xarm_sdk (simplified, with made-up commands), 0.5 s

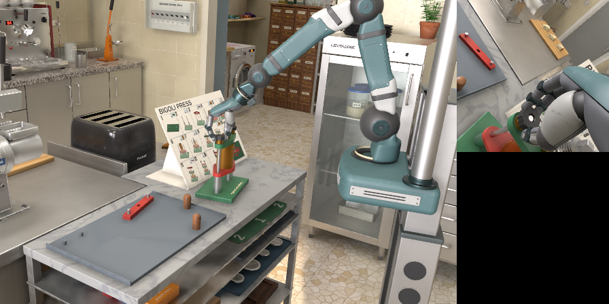R 541 50 212, 1 -2 -100, 99 11 0, 18, tips 6 29 123, 25 62 125, 5 63 124. Base. Camera 109 1444 670, 26 -91 -33, -95 -29 6
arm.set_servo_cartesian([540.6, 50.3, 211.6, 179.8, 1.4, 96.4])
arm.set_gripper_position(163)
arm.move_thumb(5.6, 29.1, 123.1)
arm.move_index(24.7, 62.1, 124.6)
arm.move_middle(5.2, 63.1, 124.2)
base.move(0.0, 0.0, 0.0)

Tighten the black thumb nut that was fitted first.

arm.set_servo_cartesian([540.4, 48.1, 212.7, 179.9, -11.3, 78.4])
arm.set_gripper_position(41)
arm.move_thumb(24.5, 59.1, 111.1)
arm.move_index(22.0, 50.9, 120.1)
arm.move_middle(5.1, 49.4, 118.7)
